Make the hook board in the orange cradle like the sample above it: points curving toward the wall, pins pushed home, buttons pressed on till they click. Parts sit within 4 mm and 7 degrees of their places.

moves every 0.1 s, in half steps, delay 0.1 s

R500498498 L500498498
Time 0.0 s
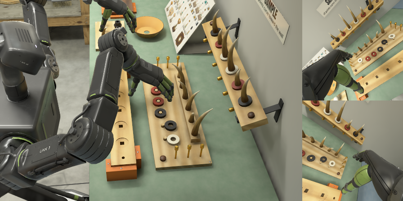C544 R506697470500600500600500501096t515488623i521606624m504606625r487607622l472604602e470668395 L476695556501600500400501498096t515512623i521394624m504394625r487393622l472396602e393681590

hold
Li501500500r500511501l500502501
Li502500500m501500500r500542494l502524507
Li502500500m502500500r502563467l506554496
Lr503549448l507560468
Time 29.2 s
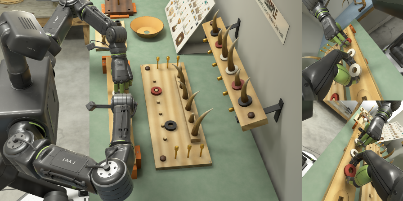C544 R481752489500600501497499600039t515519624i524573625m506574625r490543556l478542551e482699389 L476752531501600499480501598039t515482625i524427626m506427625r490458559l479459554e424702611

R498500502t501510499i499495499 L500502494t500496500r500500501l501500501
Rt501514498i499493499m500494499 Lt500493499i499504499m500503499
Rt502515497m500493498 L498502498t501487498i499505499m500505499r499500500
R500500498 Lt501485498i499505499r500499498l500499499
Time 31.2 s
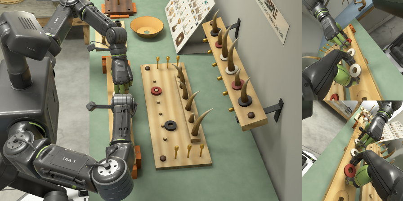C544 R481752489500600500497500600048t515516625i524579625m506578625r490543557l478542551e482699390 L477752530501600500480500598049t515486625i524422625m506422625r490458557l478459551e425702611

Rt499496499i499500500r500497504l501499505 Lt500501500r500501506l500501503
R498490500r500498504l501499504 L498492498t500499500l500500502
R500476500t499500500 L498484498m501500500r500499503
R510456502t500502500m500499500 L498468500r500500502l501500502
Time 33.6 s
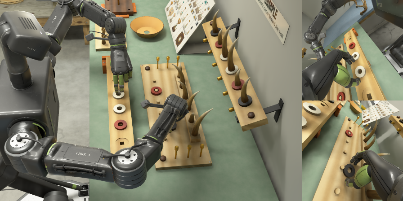C544 R527762499501600501515499599054t515512624i523581625m506581625r490540566l479539559e492710407 L476741531501600500480501598054t515488625i524419625m507419625r490460566l478461559e424700610

Re500496502
R498498498
hold
hold
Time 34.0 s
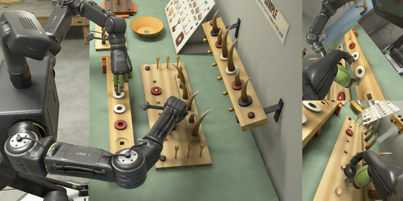C544 R527764499501600501515499599054t515512624i523581625m506581625r490540566l479539559e492711407 L476741531501600500480501598054t515488625i524419625m507419625r490460566l478461559e424700610

hold
hold
R500496496
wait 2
R498498498
hold
Rt500505500i500495500m500495500 L504500500500496498500
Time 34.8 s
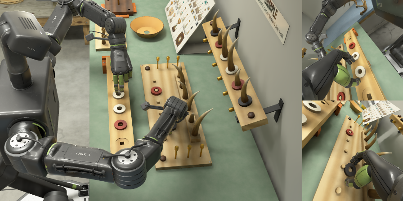C544 R528764499501600501515499599054t515512624i523581625m506581625r490540566l479539559e492711407 L476741531501600500480501598054t515488625i524419625m507419625r490460566l478461559e424700610

L516502506500492498500
Rt500505500i500495500m500495500 L534508515500482500500
Rt500504500i500496500m500496500 L555516527500470500500e504498498
Rt500504500 L573520534500460500500e510496496
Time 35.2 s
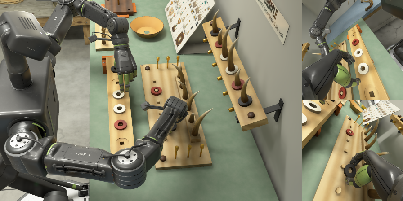C544 R528764499501600501515499599044t515517624i523576625m506576625r490540566l479539559e492711407 L482743534501600499470501595054t515488625i524419625m507419625r490460566l478461559e424700611

Rt501509499i500495499m500496499r500500499 L583522540502456500500e516496496
Rt502524495i499489498m500489497r500500497l500500498 L585524542502454500500e520496493
Rt503534489i498483496m500484494l501500497 L583526540500454498500e522496491
R498490498t502528492i498486497m500486496r500500497 L577528536500458498500e524498491
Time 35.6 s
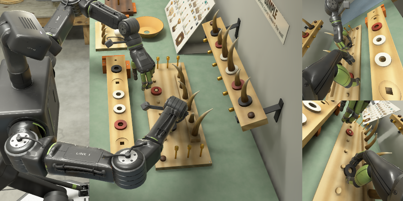C544 R528764499501600501515499599038t515520624i524574625m506574625r490540564l478539558e492710407 L500749543501600500440501580054t515488625i524419625m507419625r490460566l478461559e427699609

R498474498t502525493m500487496r500500497l501501497 L567530532502464498500e528498489
R490458492t501520495i499488498m500489497 L549532523502472498500e524496489
R473444481500498500500t501514497i499491499m500492498r500500497l500500498 L526528511500484498500
R451444465500494500500t501510498i499493499m500494499l500500498 L510516502500494498500
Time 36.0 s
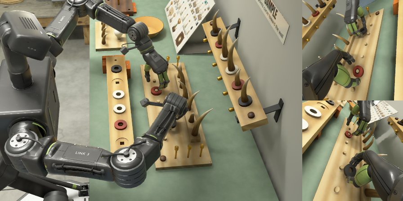C544 R526758498501600501515499599038t515520624i524573625m506574625r490540561l479540555e491708406 L513756550501600500423501564054t515488625i524419625m507419625r490460566l478461559e432699607

R429458452500492500500t501507499i499495499m500495499r500501497l500500498 L502506500
R414472440500490500500t501506499i499496499m500496499l500501498e466480427
R408478434500490500500t500505500i499497500m500497500
R406482434500490502500t500507499r500501500l500501500
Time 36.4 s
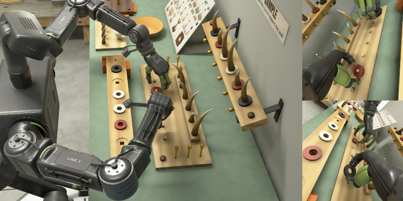C544 R510749487502600502509498600040t515519624i524573625m506573625r490541558l478541552e485703394 L514758550502600500422501562054t515488625i524419625m507419625r490460566l478461559e433699607

R406484434500488502500t500510499i499495499m500496499
R410488438500488502500t501509499i500496499r499501499e452500435
R416494442498490502500t501507499
R433506456498492502500t501506499m500497499r500501500
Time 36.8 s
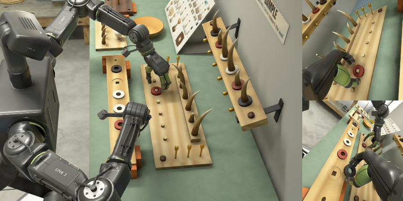C544 R491747474501600502501498600040t515519624i524573625m506573625r490542557l478541553e475702377 L514758550502600500422501562054t515488625i524419625m507419625r490460566l478461559e433699607

R457516473t500506499r500500501
R480516487500498502500t500507499
R492508494t500509498
Rt500510498i499496499m500496499r500501499l500500499
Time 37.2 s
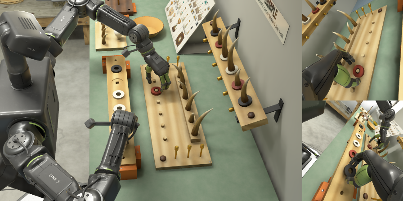C544 R483749468501600501498499600040t515518624i524573625m506573625r490542558l478541553e469704371 L514758550502600500422501562054t515488625i524419625m507419625r490460566l478461559e433699607

hold
Rt501511499i499494499m500495499r500501498
Rt501512498m500494498
Rt501513498i499493499
